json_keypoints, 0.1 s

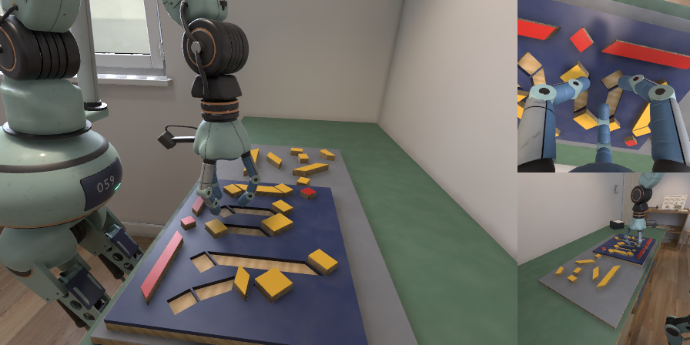R 405 -144 65, 3 -3 -100, 33 95 -2, 45, tips 0 -30 146, 27 15 147, -26 15 147. Base. Camera 514 -565 324, -10 90 -43, 99 12 2
{"arm": {"points": [401.7, -140.5, 184.5, 394.2, -174.7, 65.3, 415.3, -113.7, 63.9], "thumb": [0.0, -30.2, 146.4], "index": [26.7, 15.3, 146.9], "middle": [-25.7, 15.1, 146.8]}, "base": [0.0, 0.0, 0.000]}

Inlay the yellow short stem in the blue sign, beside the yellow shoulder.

{"arm": {"points": [413.4, -86.6, 184.5, 402.6, -118.4, 64.9, 429.9, -60.7, 64.1], "index": [26.5, 15.2, 146.8], "middle": [-25.9, 15.1, 146.7]}}
